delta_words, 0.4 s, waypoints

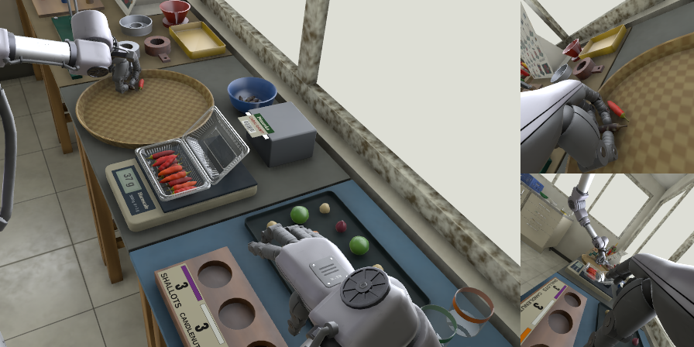R 58 545 410, -24 86 44, -40 -50 76, 96, tips 15 -12 123, 26 105 124, 5 106 125, -16 106 122, -40 102 103. L -289 686 1101, -1 100 0, -22 0 -97, 2, tips 16 -33 109, 22 -57 110, 5 -43 74, -11 -40 66, -27 -38 59. Base. Camera 1432, 4 65 76, 100 -6 0

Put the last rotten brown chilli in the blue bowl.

R right 0 L up 23 close 1t501496498i500504498m500500495r500500495l500500497 B500500500
